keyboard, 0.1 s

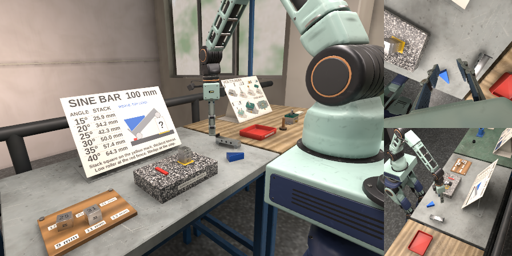R 69 251 832, 0 100 0, 7 0 100, 54. Base. Camera 375, -1 28 96, 100 5 0

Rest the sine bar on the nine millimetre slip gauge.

> d13 f5 w18 e6
